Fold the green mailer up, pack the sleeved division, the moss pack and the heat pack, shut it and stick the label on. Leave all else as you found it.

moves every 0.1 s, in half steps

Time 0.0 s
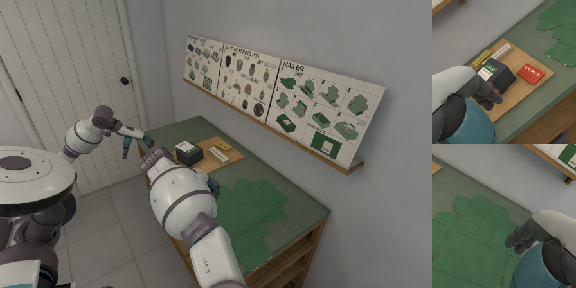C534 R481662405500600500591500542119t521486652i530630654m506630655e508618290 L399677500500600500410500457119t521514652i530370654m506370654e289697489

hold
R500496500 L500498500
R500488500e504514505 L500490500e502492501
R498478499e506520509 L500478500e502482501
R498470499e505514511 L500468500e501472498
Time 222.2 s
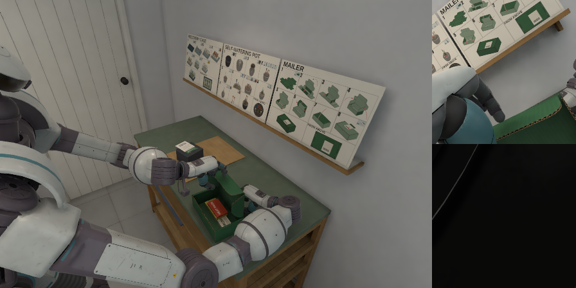C534 R524704438448579532450442564024t522528653i522589655m509555593e483668338 L501660428535590527430545444028t521474653i522407655m508446593e390667478

L519466507475500531500
L531476515477500533500
L540484523477500533500e550474485
L544490528478500531500e549462498
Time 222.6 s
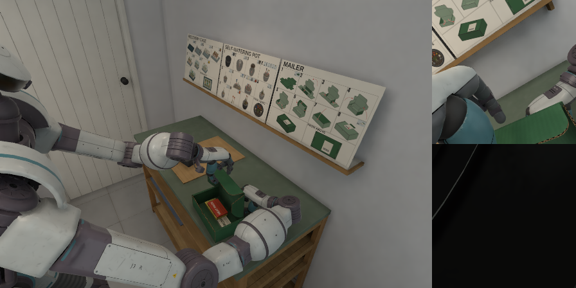C534 R524704438449579532450442564023t522528653i522588655m509555593e483668338 L507656431513598511423517439027t521474653i522409655m508446593e400663475

L541492529478498526500e543450514
L531492522483498520500e534452517
L521494516489500514500e521464516
Le511482509
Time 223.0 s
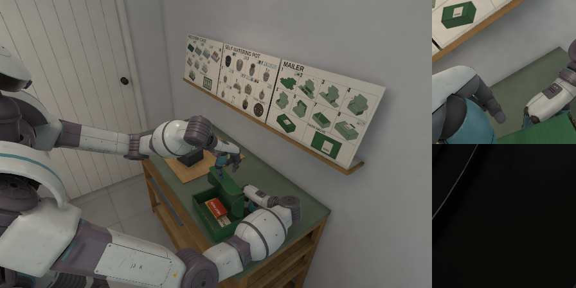C534 R524705438448579532450442564023t522528653i522588655m509555593e483668338 L512655434500600500422500438027t521474653i522409655m508446593e408654477

L503500502
hold
hold
R490500494500512500500 L506510509495510508500
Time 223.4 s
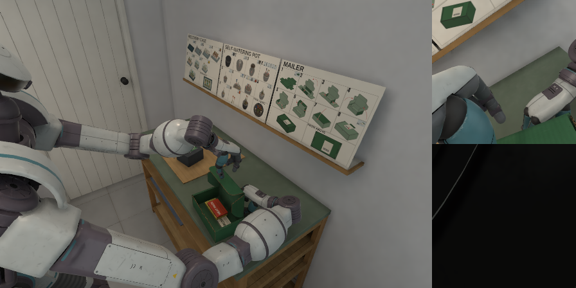C534 R524704438449579533451442565023t522528653i522588655m509555593e483668338 L512655434500600500421500438027t521474653i522409655m508446593e408654478

R480502490500522500500 L512522515490522515500
R478502486500522500500 L510530514489524517500
R487498491502516501500 L501532506490520512500
R493500496502508501500 L488536497494512506500
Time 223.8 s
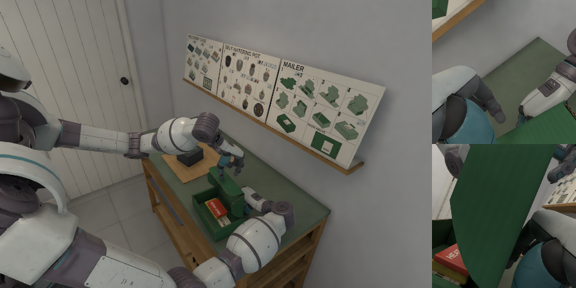C534 R521704436454580539460442571023t522528653i522588655m509555593e477676328 L513661436489599494414487451027t522474653i522409655m508446593e407654479

L478542490498506499500
L468540484504502493500
L463540481505500489500e454528509
L459538478508500484500
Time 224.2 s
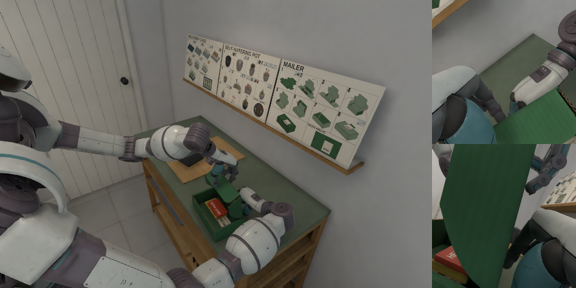C534 R521704436453579539460442571023t522528653i522588655m509555593e476676327 L507669433494600496412493452027t521474653i522409655m508446593e400659480

L459540478511500479500
L459542478513500475500
L461542480516500472500t500497500i500504500m500500499
L464542479515500469500t500495499i500506499m501500496
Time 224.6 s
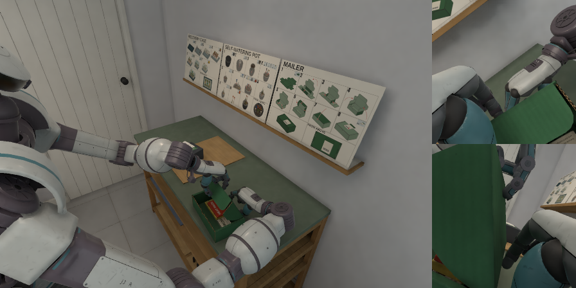C534 R521704436453579539460442571023t522528653i522588655m509555593e476676327 L500676429512599507413514453026t521474653i522409655m508446591e388666482

L467544481516500468500
L472544484517500466500t500495499i500506499m500500496e435530505
L479542489518500469500m500500496
L484540492516500472500m500500496
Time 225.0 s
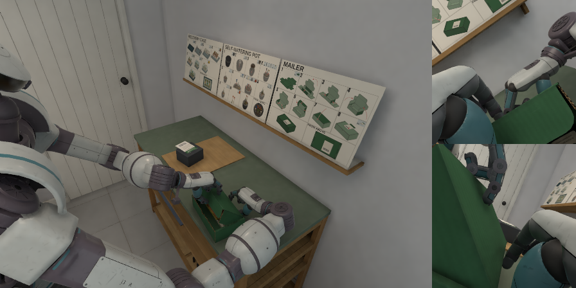C534 R521705436453579539460442571023t522528653i522588655m509555593e476676327 L495683427534592519419539456023t521472653i522412654m509446586e375672482

L490538494513500475500i500503500m500500496
L493536496510500480500t500498500i500501500
L498536499506500487500t500499500i500500501m500499500
L502528501i500499500m500500502
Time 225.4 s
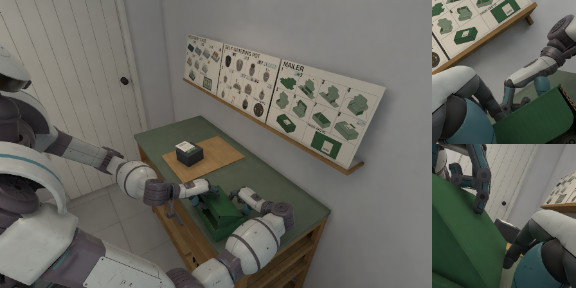C534 R521704436454579539460442571023t522528653i522588655m509555593e476676327 L494689426544586524424551459025t521473653i522411655m509445583e367676481

L503520502502500497500t501500500m500500504
Lm500501505
Lm500500505
Lt500497500
Lt500496500i500502500m500500502
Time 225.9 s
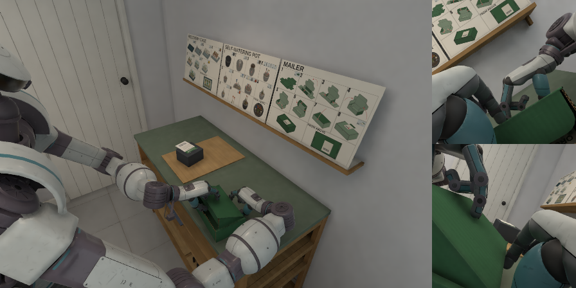C534 R521704436454579539460442571023t521528653i522588655m509555593e476676327 L494690426545586525425552459027t521475653i522411654m509446586e366677481

L503504502498500503500t500495499i500503500m499500500
L505506503492500512500t500494499m500500499e513490506
L503506502488500523500t500495499
Ri500500499 L497506498485500526500t500497500i500501500
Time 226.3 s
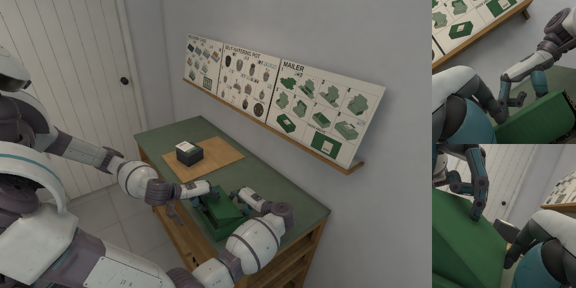C534 R521704436454579539460442571023t521527653i522588655m509555593e476676327 L494691426539590521421544457025t521474653i522411654m509446585e368676481

L487510491485500526500t500498500m500500501
Rt500500501 L481514488488500523500t500499500i500501500m500500502
L479516489489500521500i500502500m500500503
L480522490492500516500t501497500i501506500e503500499
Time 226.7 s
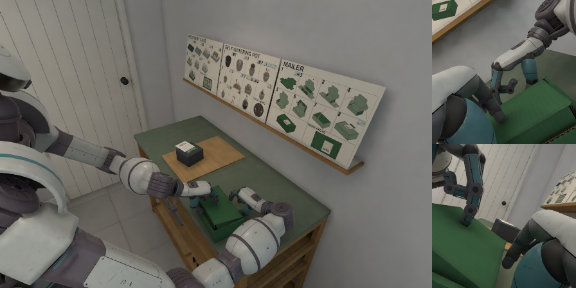C534 R521705436453579539460442571024t521527654i522588654m509555593e476676327 L490693424524596513416528454029t521475653i521407655m509446587e370676480

Ri500500501 L485524493495500511500t501493499i501509499m500500499
Rt500500499 L491522496t501492499i502510499m500500496
L495516497t500496499i501506499
Lt499500500i500502500m500500497
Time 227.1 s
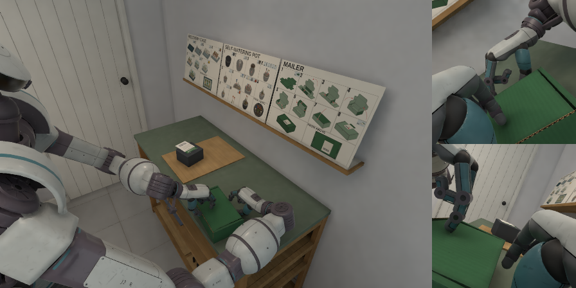C534 R521705436453579539460442571023t521528653i522589655m509555593e476676327 L488697422520597511414523454020t522469653i522412654m509446585e369676480

L498508499t499500500i500502500m500500499
Lt500503501i500501500m500500501
Lt500505501i500499500m500500508
R503500502 L503508502i500499500
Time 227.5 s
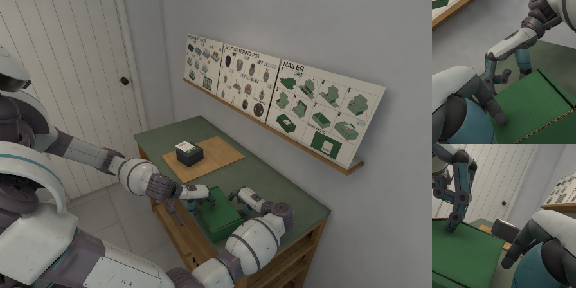C534 R521705436453579539460442571024t521527653i522588655m509555593e476676327 L487697422521597511415523454023t521471653i522410655m509446586e369676480

R513500509 L513508509t500503500i500499500m500500507
R518500512 L522508514i500499500
R515502510
Li499496501
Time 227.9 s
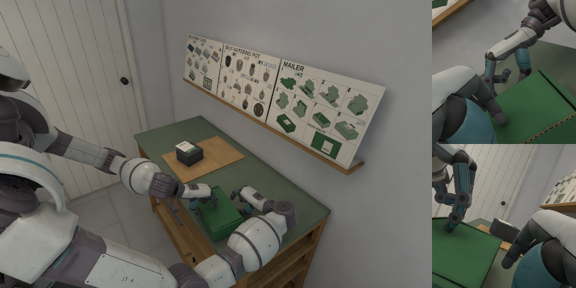C534 R523704437453579539460441571024t521527653i522588655m509555593e478674330 L490697424520597511414523454026t521475653i522412654m509446593e370676480

hold
L500500500500500500500
Lt500499500i499495501
R502502501
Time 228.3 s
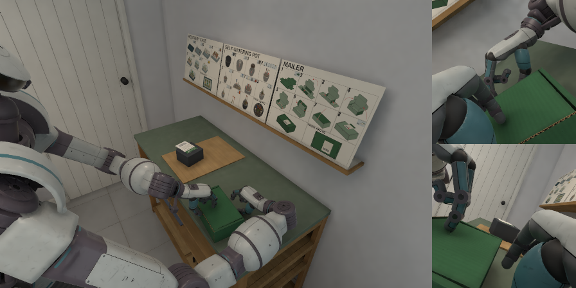C534 R523705437453579539460442571024t521527653i522588655m509555593e478674330 L489697423521597511414523454027t521475653i522409655m509446593e370676480

Li500499500
hold
Li500501500
R504502500 L505504503i500502500
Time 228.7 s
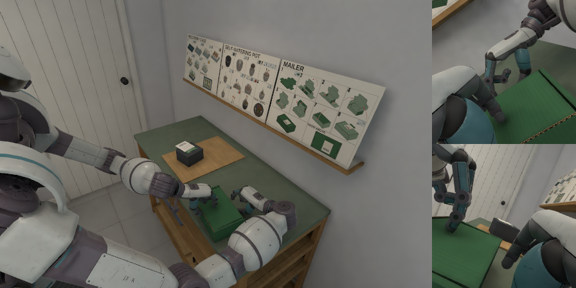C534 R524705438453579539460442571024t521527653i522588655m509555593e478674330 L489697424520597511414523454028t521475653i522408655m509446593e370676480

R508504503 L508508505499500502500
R515502507 L515508510
R520502513 L522510514i500501500
R522502514 L524510518t500497499
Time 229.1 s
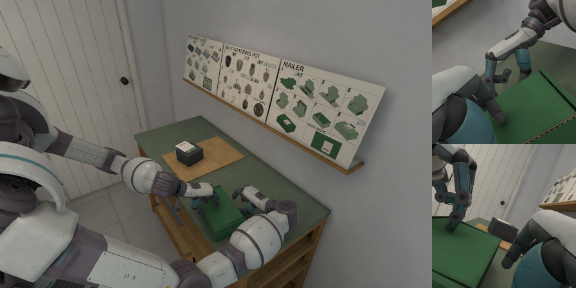C534 R526705439453579539460441571024t521527653i522588655m509555593e479672333 L492697425520597511414523454028t521476654i522409655m509446593e371675480

R518502512 L519510515
R510502506 L511510509i500501499
hold
Lt501495500
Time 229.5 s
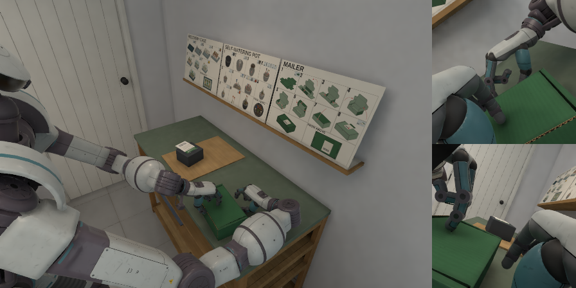C534 R528705440453579539460441571024t521527653i522588655m509555593e481671335 L494697427520597511414523454029t521476653i522409654m509446593e372675480

Li500501500
hold
Lt501494500
R502502501 Li500502501
R503504502
hold
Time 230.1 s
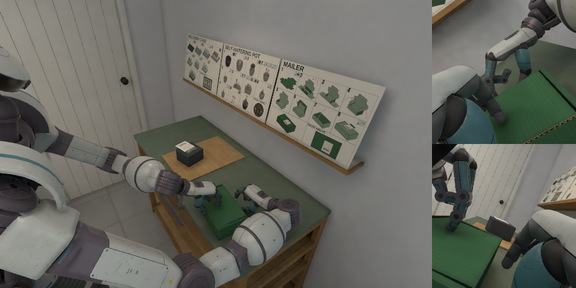C534 R528705440454579539460442571024t521527653i522588655m509555593e481671335 L494697426520597511414523454027t521475654i522409655m509446593e372675480

Lt501495499i501503500
hold
Lt501494499
L502502504i500503499
L500480504502500501500i500504499e506490509
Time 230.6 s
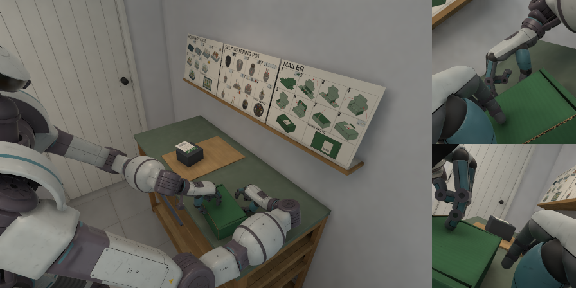C534 R528705440453579539460442571024t521527653i522588655m509555593e481671336 L494696427520597511414523454024t522473653i522410655m509446593e372675480

L495456508502500497500e506484516
L481438514504502491500t499500500i500499500e491482525
R498500499 L468442517506502487500t499504500e473486528
L468456517508502488500e469488525
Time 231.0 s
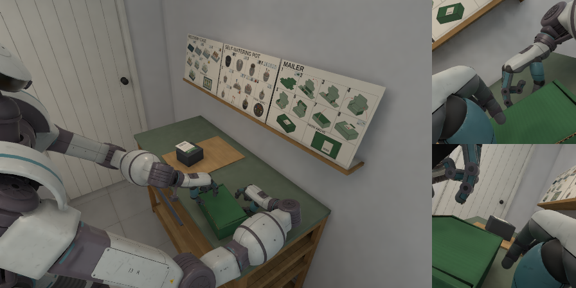C534 R528705441453579539460441571024t521527653i522588655m509555593e481671335 L490685430527595514416530455023t522472653i522411654m509446593e370672485

L476472511506502490500e476492518
L488490507
hold
hold
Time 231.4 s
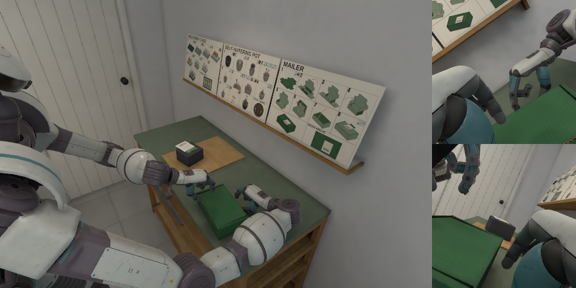C534 R529705441453579539460442571024t521527653i522588655m509555593e481671335 L488682431530594516416534457025t521474653i522411654m509446593e367671487

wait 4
L500502500
hold
hold
hold
Lt500501500i500498500
Lt500507502i500491502m499499504
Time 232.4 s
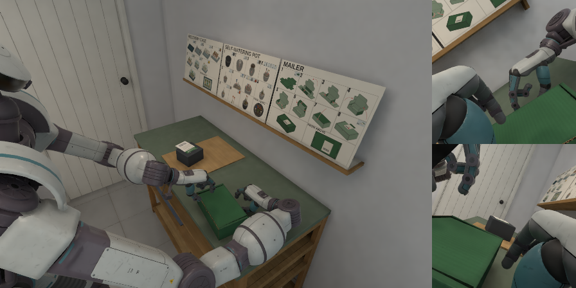C534 R528705441453579539460442571024t521527653i522588655m509555593e481671335 L488683431530594516416534457025t521474653i522410654m509446593e367671487

Lt500517503i500481502m498493529
Lt500530501i503470500m497464554
Lt500531498i506472498m499438553
Lt500522497i504486498m502439532
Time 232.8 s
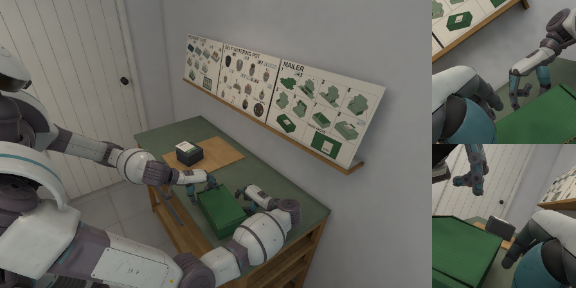C534 R528705440453579539460442571024t521527653i522588655m509555593e481671335 L488683431530594516416534457086t521503655i526379655m507414647e367671487

Lt500511497i504491498m499459508
Lm499479500
hold
R499494497500502500500t500501500i500497500 L496498509500502500500t500496501i501505501m499502499
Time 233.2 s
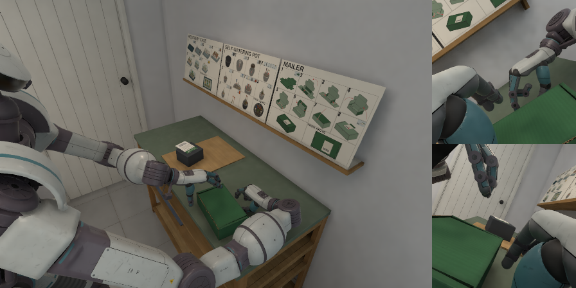C534 R528705441453579539460442571024t521527653i522588655m509555593e481671335 L488683431530594516416534457119t521513652i530370653m506371655e367671487

R495470492499506494500t500504500i501494500 L482496546500514500500t500492501i500509501m500509499
R491446485496510488500 L468492584498524499500t500489501i500511501m500511500e404440583
R489430481490512482500t500504500i501494500 L456490605498530499500t500489500i500510500m500510500e381416600
R486430477488514478500t500503500i501494500 L455488607498530499500t500490500i500510500m500510500e378406593
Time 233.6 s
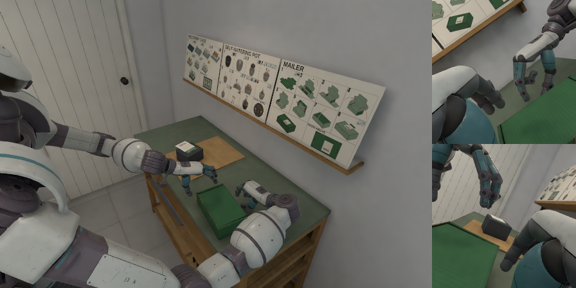C534 R528696438462584539460447575017t522531653i523582655m509555593e480673326 L483681444532594512411534469099t521502653i530383655m506382654e352661500

R486442467485514476500t499503500i500495500 L458492606498530499500t500490500i500510500m500511500e380400580
R485454457483516475500t499503500i500494500 L462490607498530499500t500489500i500510500m500511500e385394568
R488464449480516475500t500504500i500495500 L460492607498530499500t500489500i500510500m500511500e391390558
R490470446478516479500t501504500i501494500 L460492607497530498500t500489500i500511500m500511500
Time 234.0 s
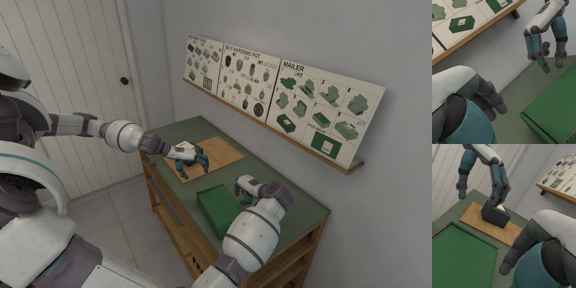C534 R526686430482594530461465585010t521535653i524575655m509555593e479672311 L475679465534594506407535488073t521489653i530396655m506396654e329641514

R498472444473514483500t500504500 L459490609496532500500t500489500i500511500m500511500
R505476444471512486500t500504500i500497500 L461490605497530501500t500490500i500511500m500511500
R510482452473510490500t500504500 L467490595498526499500t500491500i500511500m500511500
R510488459477508492500t500504500i500499500 L472494580498522499500t500491500i500511500m500511500
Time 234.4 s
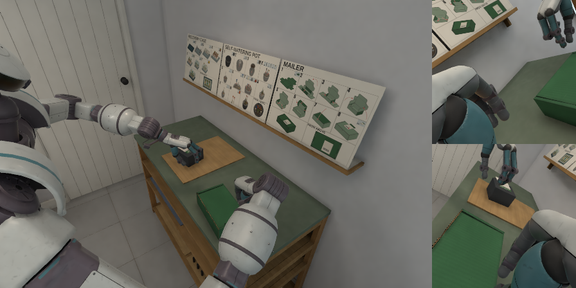C534 R526682418495599513467486593003t521540653i524571655m509555593e483667300 L467678485535594498407535507047t521477653i530410655m506410654e314620521

R509490468480506494500t500504500 L475492572497520501500t500491500i500506500m500505500
R508490477486504496500t500504500 L477492566497518501500t500491500i500506500m500505500
R503496485491502496500t500501500i500498500 L480494561498516499500t500500499m500502500
R502496489494502498500t500504499i501494498m500500498 L480496556498514499500t501496499i500507499m500505499
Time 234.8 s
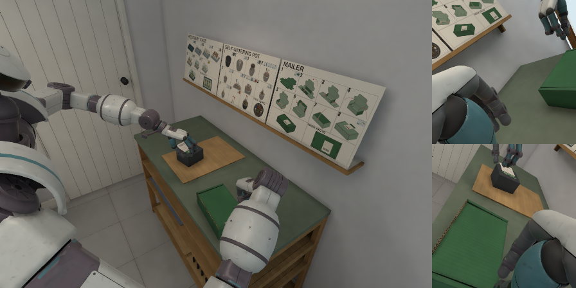C534 R528680412499600503469497595000t522544653i524570655m509555593e485664297 L462676498535593493409536519029t521467653i530418655m506417654e310608523

R503496492494502498500t500502500i500501500m499500500 L480494556500514500500t500499500i500501500m500501500e483498496
Ri500502500 L477492566499518502500t500499500i500501499e482522491
Rm500500501 L474494574499522502500t500494499i500503499m500502500
R500500500 L471492586498526499500t500499500i500498500m500499500
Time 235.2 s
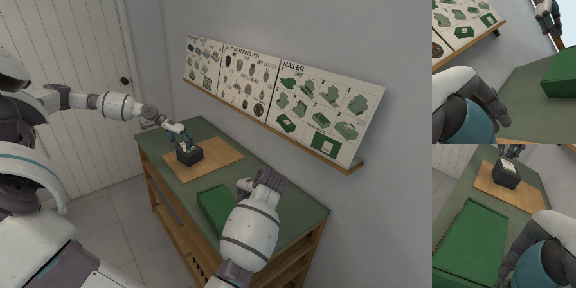C534 R528680411500600500470500596000t522546653i525570655m508555593e486663297 L457675511534593488411536530025t522466652i530421654m506419654e307610521

L467492595498528499500t500499500i500500501m500501500
L463490602498530499500t500502501i500497501m500499500
L463490605500530500500
L462490607500530500500e541512507
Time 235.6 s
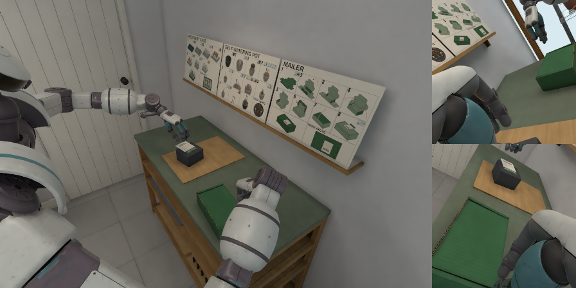C534 R528680411500600500470500595000t522546653i525570655m509555593e486663297 L449673531532593481420537547026t522465653i530420655m506419654e309614521

L463492605500530500500i500499500e553508510
L465496599498528499500
L468508587495524497500
L471522567488516490500
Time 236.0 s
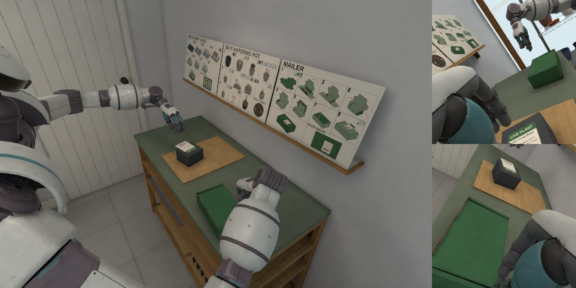C534 R528680411500600500470500595000t522546653i525570655m509555593e486663297 L442672550531591473432541560026t522466653i530419655m506419654e319617522

L474536548482510484500
L476548530478504479500
L479552522476500478500
L485546516480500480500e536560481
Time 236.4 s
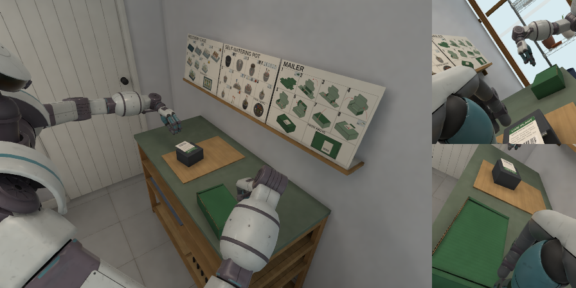C534 R528680411500600500470500595000t522546653i525570655m509555593e486663297 L437679557543581459442559556027t522466653i530419655m506419654e327627520

L491534511487500487500e534550481
L495522504493500493500e522532488
L497508501
hold
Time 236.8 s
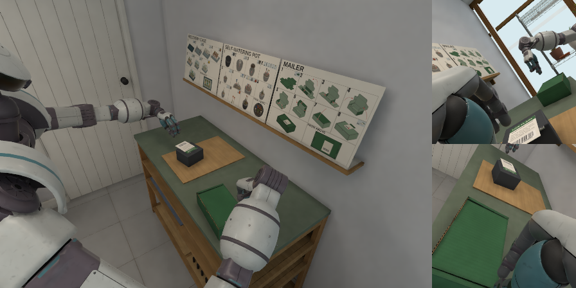C534 R529680411500600500470500595000t522546653i525570655m509555593e486663297 L436683559549574454447567551026t522466653i530419655m506419654e331634518

hold
hold
hold
hold
R498500499
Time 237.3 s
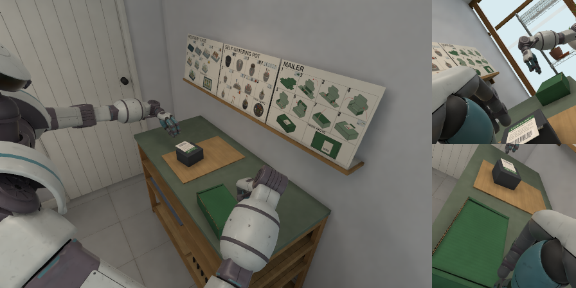C534 R528680411500600500470500595000t522546653i525570655m509555593e486663297 L436684559549574454446567551026t522466653i530419655m506419654e331634518

hold
hold
hold
L501516503489502491500e530526486
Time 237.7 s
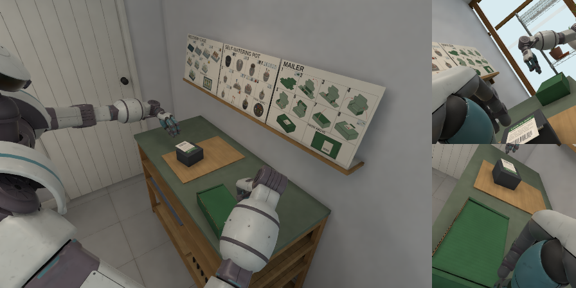C534 R528680411500600500470500595000t522546653i525570655m509555593e486663297 L436683559549574454447567551026t522466653i530419655m506419654e331634518

L500532504481502481500e562552478
L501548503475500477500e584560469
L504544500476500478500e595546471
L511536490480500480500e594532472
